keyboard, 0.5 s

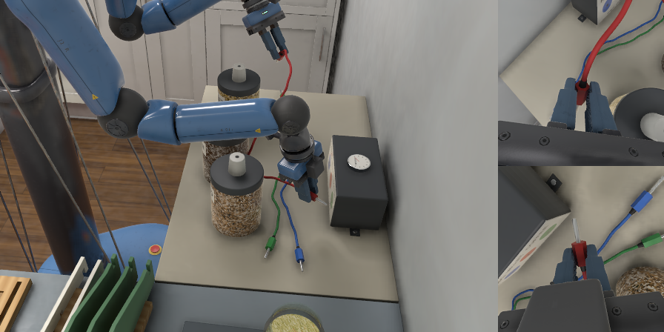R 151 771 767, 26 96 5, -61 21 -76, 17. L 99 657 1170, 47 79 -39, -83 25 -49, 17. Base. Camera 1728, 2 67 74, 100 -3 0

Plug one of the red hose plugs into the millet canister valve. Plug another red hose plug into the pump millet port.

R> a5 f21 w52 i3 q15 l1 x16 L> a51 r30 s9 k14 q7 l6 x16
